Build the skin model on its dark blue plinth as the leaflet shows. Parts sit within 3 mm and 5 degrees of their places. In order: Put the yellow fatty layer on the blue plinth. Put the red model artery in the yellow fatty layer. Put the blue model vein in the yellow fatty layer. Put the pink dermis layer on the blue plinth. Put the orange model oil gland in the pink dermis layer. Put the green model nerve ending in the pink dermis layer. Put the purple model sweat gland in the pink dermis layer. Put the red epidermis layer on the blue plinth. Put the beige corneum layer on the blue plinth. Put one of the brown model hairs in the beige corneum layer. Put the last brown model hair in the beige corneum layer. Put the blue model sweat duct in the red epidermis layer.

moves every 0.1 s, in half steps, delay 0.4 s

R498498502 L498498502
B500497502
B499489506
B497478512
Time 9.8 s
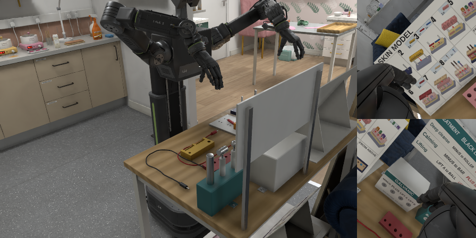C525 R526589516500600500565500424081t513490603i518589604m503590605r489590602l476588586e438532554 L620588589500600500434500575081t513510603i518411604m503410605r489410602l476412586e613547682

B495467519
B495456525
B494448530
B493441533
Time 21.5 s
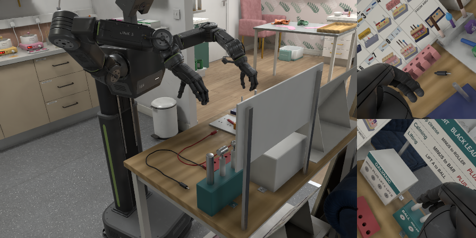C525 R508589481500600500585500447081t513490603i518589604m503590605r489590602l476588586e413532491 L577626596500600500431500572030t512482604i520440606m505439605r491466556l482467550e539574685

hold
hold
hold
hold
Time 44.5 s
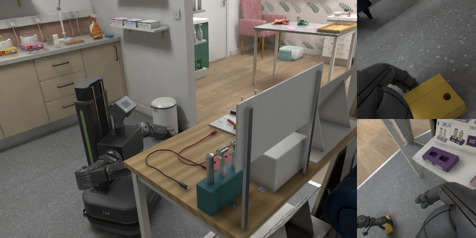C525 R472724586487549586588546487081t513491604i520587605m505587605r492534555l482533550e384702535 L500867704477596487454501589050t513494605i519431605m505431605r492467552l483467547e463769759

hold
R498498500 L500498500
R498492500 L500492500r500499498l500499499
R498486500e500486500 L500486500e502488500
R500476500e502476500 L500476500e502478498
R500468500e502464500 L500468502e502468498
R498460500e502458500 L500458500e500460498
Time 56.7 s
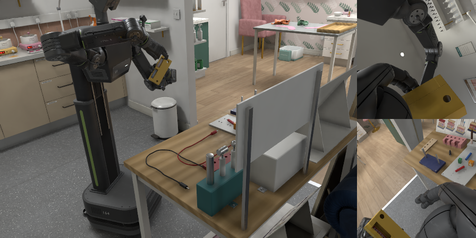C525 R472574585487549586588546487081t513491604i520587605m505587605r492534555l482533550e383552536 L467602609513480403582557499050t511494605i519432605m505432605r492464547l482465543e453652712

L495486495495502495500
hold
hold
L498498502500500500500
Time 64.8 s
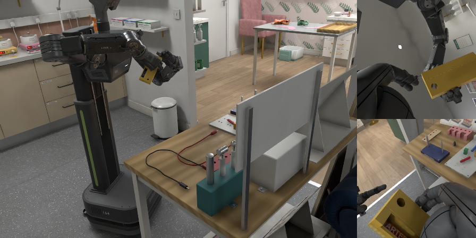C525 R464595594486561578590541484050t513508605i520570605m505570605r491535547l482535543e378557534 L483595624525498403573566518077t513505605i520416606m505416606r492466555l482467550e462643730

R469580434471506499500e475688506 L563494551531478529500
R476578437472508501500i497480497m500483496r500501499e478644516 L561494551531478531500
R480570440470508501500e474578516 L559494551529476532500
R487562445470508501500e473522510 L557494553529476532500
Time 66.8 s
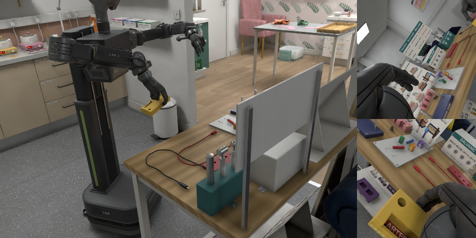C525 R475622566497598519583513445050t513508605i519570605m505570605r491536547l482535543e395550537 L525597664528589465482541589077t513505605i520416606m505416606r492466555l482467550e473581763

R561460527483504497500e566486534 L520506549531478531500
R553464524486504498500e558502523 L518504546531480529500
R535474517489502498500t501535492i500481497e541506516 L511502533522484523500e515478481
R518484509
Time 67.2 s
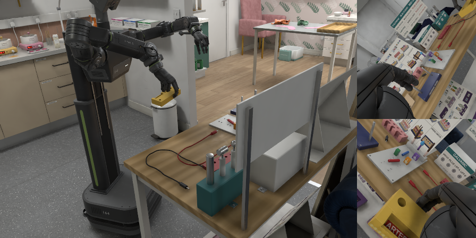C525 R487616570498600508581506441050t513507605i519570605m505570605r491536547l482535543e409540545 L529598673515597483466521592077t513505605i520416606m505416606r492466555l482467550e475578761

L499498508
hold
R498498500
hold
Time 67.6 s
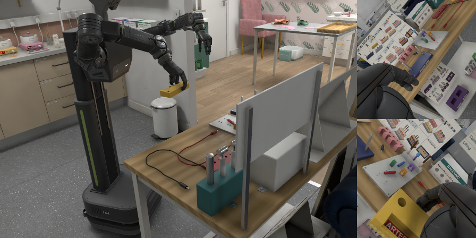C525 R495611573499600501580501440050t513507605i519570605m505570605r491536547l482535543e416540548 L531599680501600499455502589077t513505605i520416606m505416606r492466555l482467550e477575758

hold
hold
R495498497 L498500498
R495498495 L497500496
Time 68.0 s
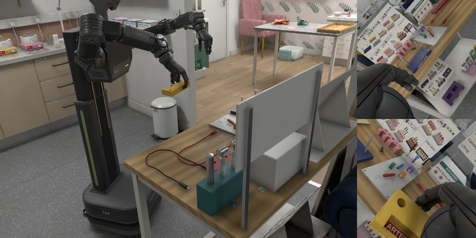C525 R496610574500600500580500440050t512508605i520570605m505570605r491536547l482535543e416540548 L531599681500600500454500589077t513505605i520416606m505416606r492466555l482467550e477575758

Rt504535492i498481497
hold
hold
hold
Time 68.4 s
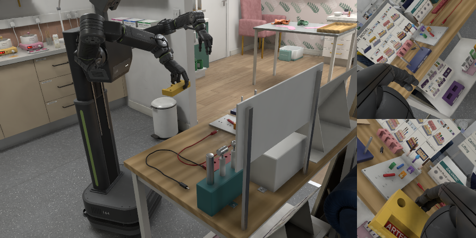C525 R496610573500600500580500440050t512508605i520570605m505570605r491536547l482535543e416540548 L531599680500600500454500589077t513505605i520416606m505416606r492466555l482467550e477575758

hold
B504503502
B511509507
B520517512
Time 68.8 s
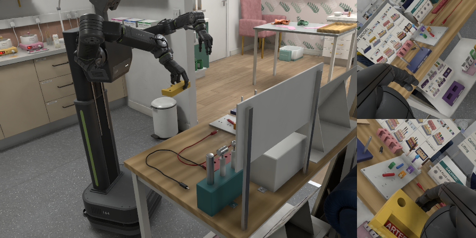C525 R496610573500600500580500440050t513507605i520570605m505570605r491536547l482535543e416541548 L531599680500600500454500589077t513505605i520416606m505416606r492466555l482467550e478575758

L507504505500500500500 B528524516
B535530520
B541535524
B546539528
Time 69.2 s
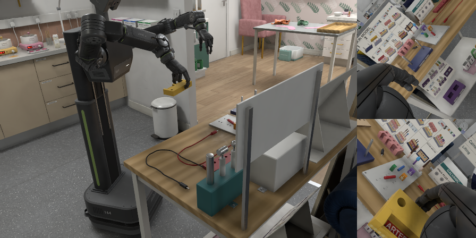C525 R501610576500600500581500441050t513507605i520570605m505570605r491536547l482535543e423541550 L535599684500600500452500588077t513505605i520416606m505416606r492466555l482467550e481575761

B549543530
B552546532
B554547532
B554547533
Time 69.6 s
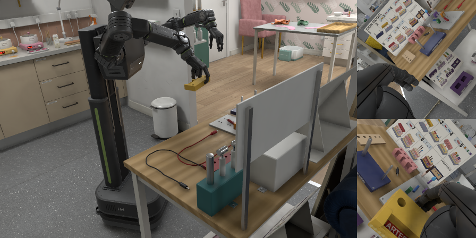C525 R531610595500600500585500448050t513507605i520570605m505570605r491536547l482535543e450541561 L556599705500600500445500584077t513505605i520416606m505416606r492466555l482467550e494575775

B553546532
B551544531
B547541528
B542536525
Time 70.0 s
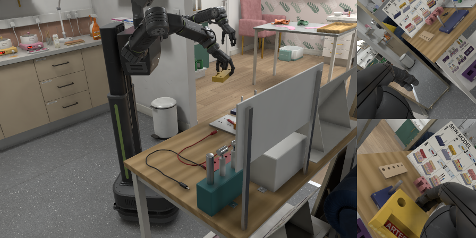C525 R563610621500600500590500456050t513507605i520570605m505570605r491536547l482535543e485541579 L579600733500600500438500578077t513505605i520416606m505416606r492466555l482467550e509575796

B536531521
L493496495 B529525518
B522519513
B514511508
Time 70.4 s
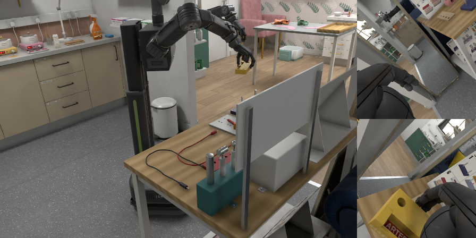C525 R586610642500600500593500462050t513507605i520570605m505570605r491536547l482535543e515540597 L594600755500600500433500574077t513505605i520416606m505416606r492466555l482467550e521575816

hold
hold
hold
hold
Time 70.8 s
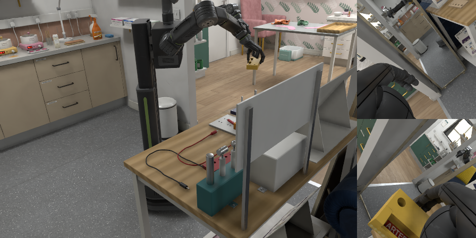C525 R599610655500600500594500466050t513507605i520570605m505570605r491536547l482535543e529541607 L602600768500600500430500571077t513505605i520416606m505416606r492466555l482467550e527575826

hold
hold
hold
hold
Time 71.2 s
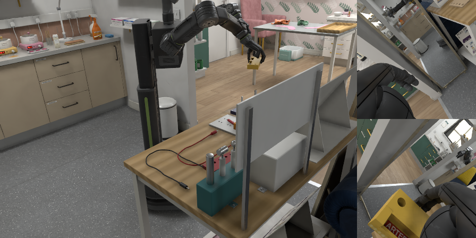C525 R598610654500600500594500466050t513507605i520570605m505570605r491536547l482535543e530541607 L601599767500600500430500571077t513505605i520416606m505416606r492466555l482467550e527575826

R495496495
R490490475500506500500
R484482450500512500500
R474488417498520500500
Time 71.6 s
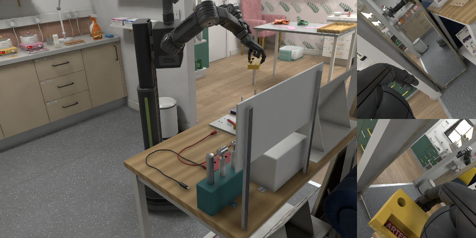C525 R598610655500600500594500466050t513507605i520570605m505570605r491536547l482535543e530541607 L601599767500600500430500571077t513505605i520416606m505416606r492466555l482467550e527575826

R466500392498526500500
R460514377496530501500
R458522369496532501500
R458526369496532503500e434530446
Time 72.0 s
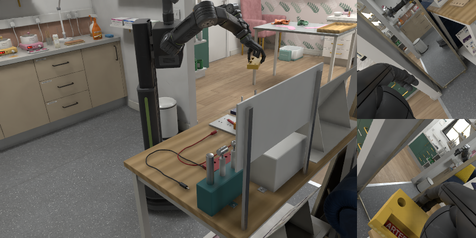C525 R597609649500600500592500461050t513507605i520570605m505570605r491536547l482535543e526541604 L601599768500600500430500571077t513505605i520416606m505416606r492466555l482467550e527575826

R458528369496532503500e436522458
R459532371496532503500e437518464
R459538375496530503500e442528465
R463546386496528503500e452538465
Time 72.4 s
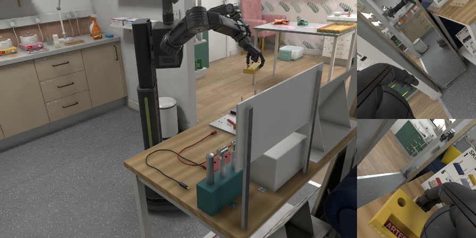C525 R590612627499600499584500445050t513507605i520570605m505570605r491536547l482535543e516546594 L601599767500600500430500571077t513505605i520416606m505416606r492466555l482467550e527575826

R468554404498524502500e468532475
R477558431498518500500e486516488
R485556456e502506498
R490540477
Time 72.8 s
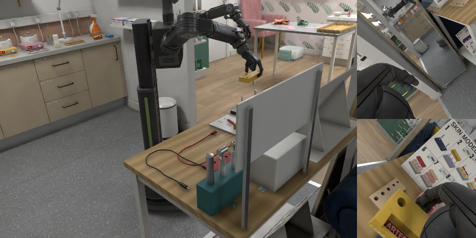C525 R585618608498600498574500433050t513507605i520570605m505570605r491536547l482535543e506551588 L601599767500600500430500571077t513505605i520416606m505416606r492466555l482467550e527575826

R494520491498502500500
hold
hold
hold
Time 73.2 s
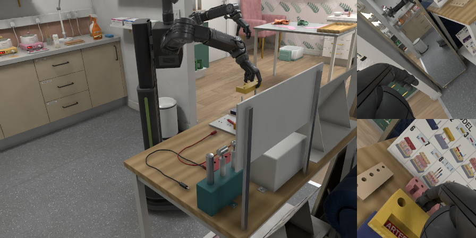C525 R583626601498600498570500429050t513507605i520570605m505570605r491536547l482535543e504553586 L601599767500600500430500571077t513505605i520416606m505416606r492466555l482467550e527575826

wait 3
R496498503
hold
Rt502535492
hold
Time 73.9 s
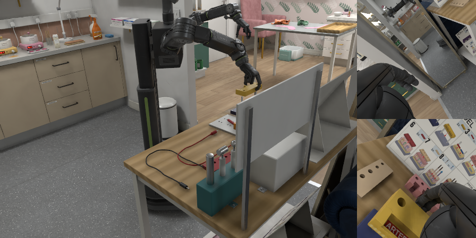C525 R582627600498600497570500428050t513507605i520570605m505570605r491536547l482535543e504553586 L601599767500600500430500571077t513505605i520416606m505416606r492466555l482467550e527575826

hold
R491494497
R485494494
R485494494
R489496496498502500500
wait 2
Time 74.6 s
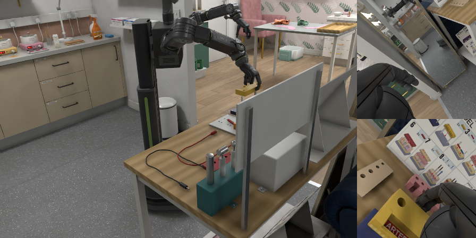C525 R582627600498600497570500428050t513507605i520570605m505570605r491536547l482535543e503554585 L601599767500600500430500571077t513505605i520416606m505416606r492466555l482467550e527575826

R498498500500500500500
hold
hold
hold
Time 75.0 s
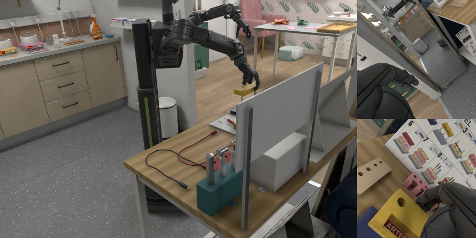C525 R581626600498600497569499428050t513507605i520570605m505570605r491536547l482535543e502554585 L601599767500600500430500571077t513505605i520416606m505416606r492466555l482467550e527575826

R498502500
R496506501
R496510501
R496512501
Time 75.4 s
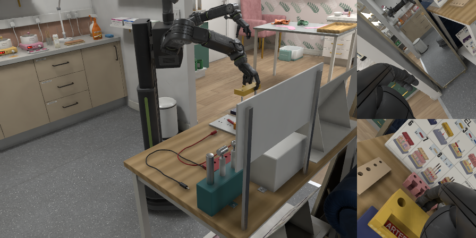C525 R580626600498600497569500428050t513507605i520570605m505570605r491536547l482535543e502554585 L601599767500600500430500571077t513505605i520416606m505416606r492466555l482467550e527575826

R496514499
R498514498
R498514500
R498512500
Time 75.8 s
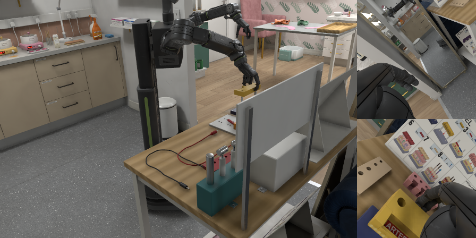C525 R580627600498600497569499428050t513507605i520570605m505570605r491536547l482535543e502555585 L601599767500600500430500571077t513505605i520416606m505416606r492466555l482467550e527575826

hold
hold
hold
hold
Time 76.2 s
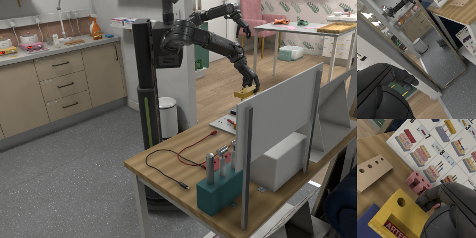C525 R580630600498600497569499428050t513507605i520570605m505570605r491536547l482535543e503555585 L601599767500600500430500571077t513505605i520416606m505416606r492466555l482467550e527575826

R498512500
R498528500
R498544500
R498550500
R498552500
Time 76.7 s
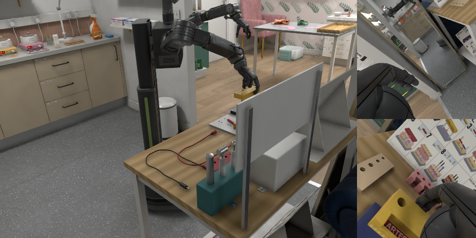C525 R580631600498600497569500428050t513507605i520570605m505570605r491536547l482535543e503556585 L601599767500600500430500571077t513505605i520416606m505416606r492466555l482467550e527575826

R496550501
R496546501
R496540501
R498534500
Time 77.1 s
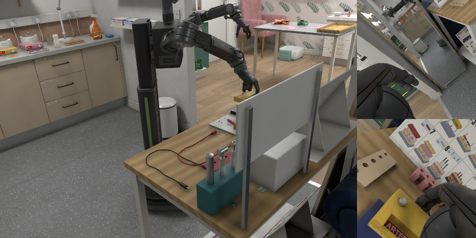C525 R581639599497600497569500428050t513507605i520570605m505570605r491536547l482535543e507558585 L601599767500600500430500571077t513505605i520416606m505416606r492466555l482467550e527575826

R498528500
hold
hold
hold
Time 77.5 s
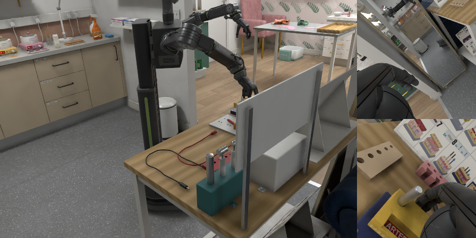C525 R580646600497600497569500428050t513507605i520570605m505570605r491536547l482535543e510560585 L601599767500600500430500571077t513505605i520416606m505416606r492466555l482467550e527575826

hold
Rt501527495i499486498m500487497
Rt500509500i500495500m500496500
Rt500499500i500501500m500501500
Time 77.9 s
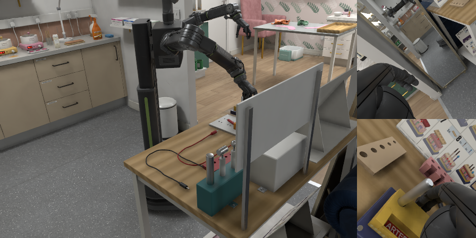C525 R580648600498600497569500428050t513507605i520570605m505570605r491536547l482535543e511561585 L601599767500600500430500571077t513505605i520416606m505416606r492466555l482467550e527575826

Rt500499500i500501500m500501500
Rt500499500i500502500m500502500
Rt500499500i500502500m500502500
Rt500494500i500506500m500506500r500499501l500500501
Ri500507500m500507500
Rt500496500i500504500m500504500r500498505l500498504
Rt500500499r500499504l500499503
R498496500t500501500l501498505
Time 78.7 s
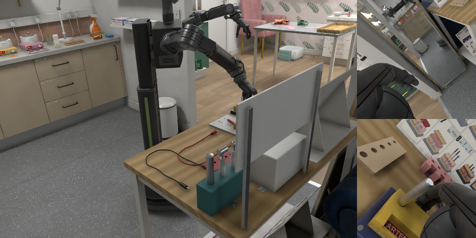C525 R580648600498600497569500428056t513504605i520573605m505573606r491536547l482535543e511561585 L601599767500600500430500571077t513505605i520416606m505416606r492466555l482467550e527575826

R498476500t500501500r500500502
R498458500t500501500l501499503
R496458501r500500502
R496472501
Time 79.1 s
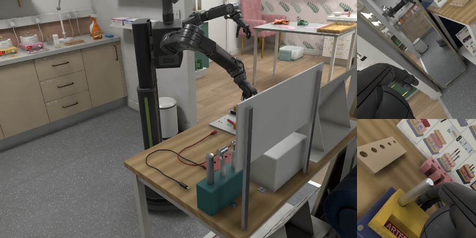C525 R580648600498600497569500428065t513500604i520578605m505578606r491534551l481534546e511561585 L601599767500600500430500571077t513505605i520416606m505416606r492466555l482467550e527575826

Rr500500502l500500501
hold
Rr500500502
R498498500r500500501
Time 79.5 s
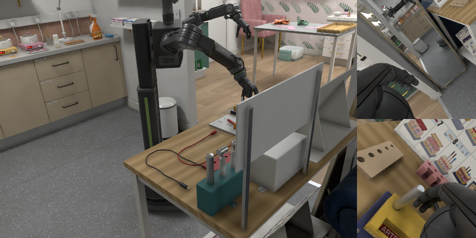C525 R580642600498600497569499428064t513501604i520578605m505578606r492534553l482533549e508560585 L601599767500600500430500571077t513505605i520416606m505416606r492466555l482467550e527575826

R498492500t500503500i500497500m500498500
R493466495502508500500t500509500i500491500m500492500
R488438488502518498500t500513500i500488500m500488500e476478502
R481428481502530498500t500512500i500488500m500488500e477462508
R475434474500540500500t500511500i500488500m500488500e488448516
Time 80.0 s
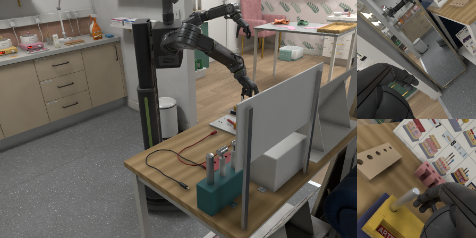C525 R580642600498600497569499428063t513502604i520577605m505578606r492534555l482533550e508560585 L601599767500600500430500571077t513505605i520416606m505416606r492466555l482467550e527575826

R472448468500548500500t500502500i500499500m500498499e500442524
R472462466500552500500t500512498i499494499m500494498r500500499l500501499e509440529
R470472464500552500500t500501500i500496500m500496500r500500501l501500500e514440534
R470480464500552500500t500503500i500495500r500500501e518444536
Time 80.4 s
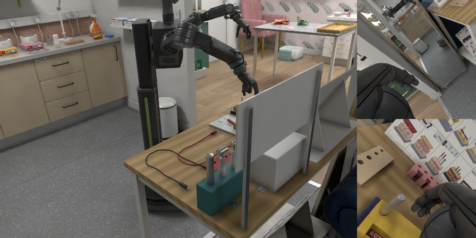C525 R578633597498600498560500420036t513515604i520563605m505564606r492534555l482533550e504555585 L601599767500600500430500571077t513505605i520416606m505416606r492466555l482467550e527575826

R470484464500552500500t500503500i500499500m500499500r500500501e520448535
R470488466500552500500t501517495i499493498m500493497r500500498l500500498e522452537
R470490466500552500500t500502500i500498500m500498500r500500499l499500500e524456537
R470492466500552500500t501509498i500494499m500494499r500500498l500500499e526462536
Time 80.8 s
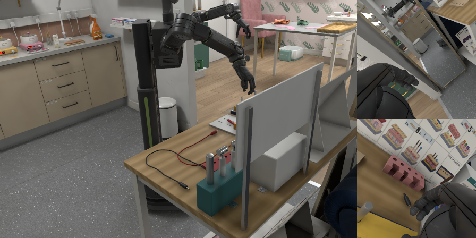C525 R575628593498600499539500408025t513521604i519559605m505559605r492534555l482533550e505546589 L601599767500600500430500571077t513505605i520416606m505416606r492466555l482467550e527575826

R470494466500552500500t499491502i501504501m500503501r500500501l500500501e523474527
R470496466500550500500t499493502m500503501e519488517
R470500466500550500500t499492502e519490515
R470500466500550500500e524488520
